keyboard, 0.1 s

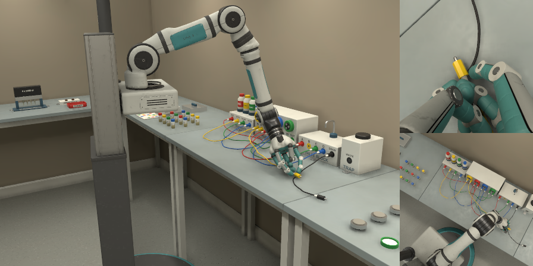R 342 560 1403, 31 76 -57, -37 65 66, 17, tips 0 30 95, 18 -6 147, -2 -7 133, 7 -12 113, -17 -5 147. Base. Camera 578, -1 27 96, 100 3 0

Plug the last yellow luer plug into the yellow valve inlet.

> f1 z2
